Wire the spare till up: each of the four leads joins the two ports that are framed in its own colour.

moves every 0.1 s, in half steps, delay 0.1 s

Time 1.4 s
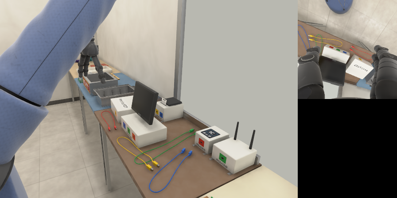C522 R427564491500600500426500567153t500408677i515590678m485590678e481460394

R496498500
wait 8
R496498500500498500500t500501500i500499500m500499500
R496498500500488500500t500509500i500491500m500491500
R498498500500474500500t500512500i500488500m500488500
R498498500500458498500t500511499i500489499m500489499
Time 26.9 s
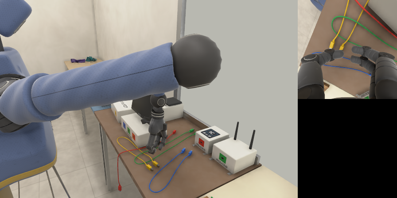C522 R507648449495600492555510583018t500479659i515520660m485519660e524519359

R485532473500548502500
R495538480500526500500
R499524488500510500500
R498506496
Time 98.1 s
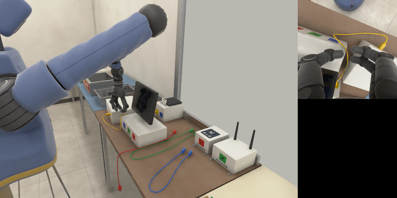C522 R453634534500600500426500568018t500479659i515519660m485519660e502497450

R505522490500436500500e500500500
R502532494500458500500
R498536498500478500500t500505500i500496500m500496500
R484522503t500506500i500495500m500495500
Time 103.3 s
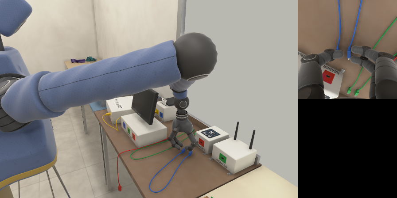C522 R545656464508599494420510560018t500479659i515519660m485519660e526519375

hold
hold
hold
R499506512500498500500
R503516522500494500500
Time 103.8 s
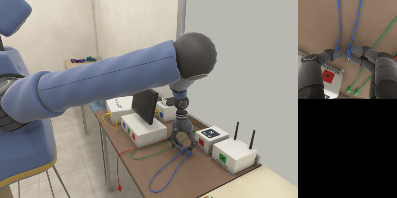C522 R545656465509599494420511560018t500479659i515519660m485519660e526519375

R503522518e509528519
R500522506e510536503
R498514498
hold
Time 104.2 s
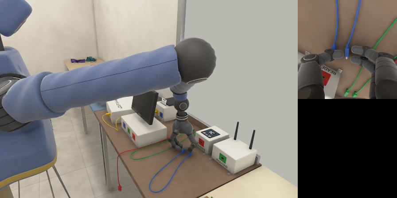C522 R546661468508599494419510557018t500479659i515519660m485519660e528523378

hold
Rt500505500i500496500m500496500
Rt500506500i500495500m500495500
Ri500495500m500495500
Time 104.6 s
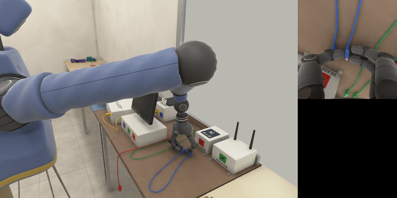C522 R546661468509599494419510557016t500480659i515519660m485519660e528524378

Rt500504500i500495500m500495500
Rt500498500i500495500m500498500
Rt500500499i500499499
Rt500502497i500499498m500499498
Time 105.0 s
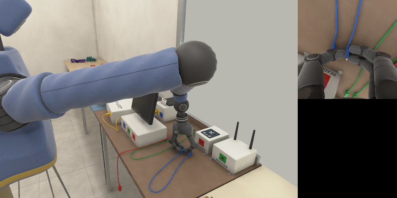C522 R546661468509599494419510557008t500484659i515513661m485514660e528524378

Rt500505497i500499498m500498498
R496496502
R487496509i500497499m500497499
R479496515
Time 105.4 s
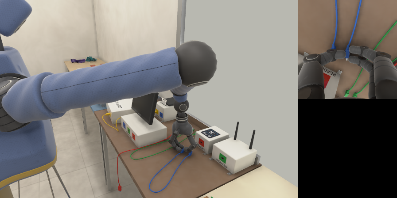C522 R546661468509599494419510557007t500485657i515514659m485514659e528524378

R475498517
R475498515i500498499
R483498509t500501500i500499500m500499500
Rt500499500i500501500m500501500
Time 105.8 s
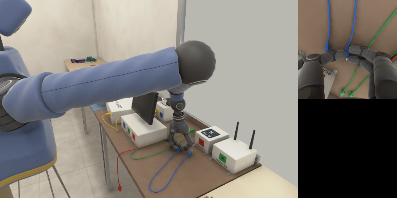C522 R542661471509599494419511557005t500486657i515513659m485513659e528524380

Rt500498500i500503500m500503500
Rt500496500i500504500m500504500
Rt500495500i500505500m500505500
hold
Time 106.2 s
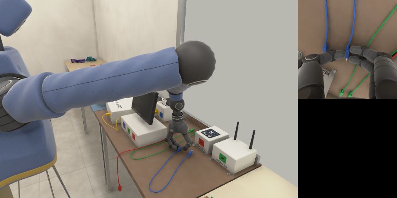C522 R541661471509599494419510557011t500483657i515516659m485516659e528524381

Ri500503500m500503500
Rt500499501
Rt500499501
R498498500t500499501
R496504496506496508500m500501501
R494510492511492517500
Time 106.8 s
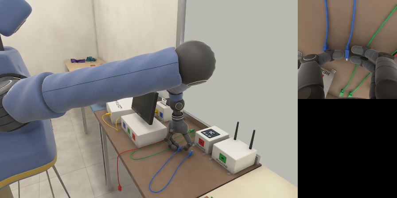C522 R541661471509599494419510557018t500479658i515519660m485520659e528524381

R497512490511494515500
R496512496
hold
Ri500501501
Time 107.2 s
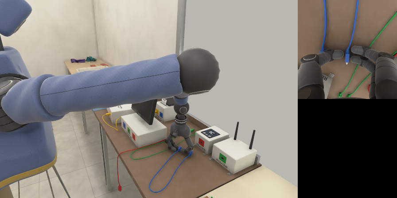C522 R541664470500600501416500555019t500479658i515519659m485520660e528528373

hold
hold
R498502500t500499501
hold
hold
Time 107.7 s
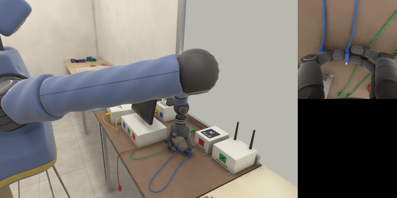C522 R540664470500600501416500555018t500479658i515519659m485519660e528528373

R496486500504492494500t500500501
R492474500510486493500
R490476501510490493500e494494464
R488486503508496494500m500499500e495496478
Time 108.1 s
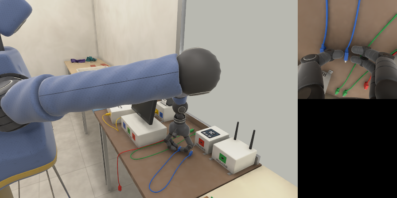C522 R540662470503600504413500550019t500479659i515520660m485520660e528527369

R488492507506498496500
R490494507508500496500
R490496505t500502499i500498499m500499499
R490496503504500498500t500504498i500497499m500498499
